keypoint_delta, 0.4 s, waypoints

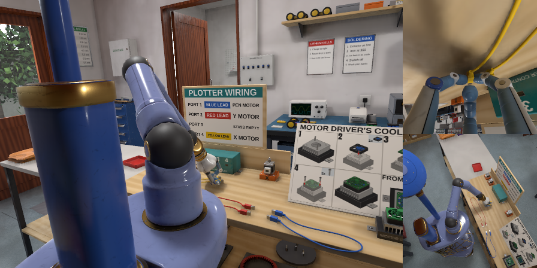R 49 466 1039, 47 84 28, 15 -39 91, 16, tips 0 -13 141, 12 8 145, 18 -10 95. Base. Camera 485, -1 24 97, 100 6 0

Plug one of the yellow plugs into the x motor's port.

R500500500502494515498506485t500524488i486488488m500500500 B500500500
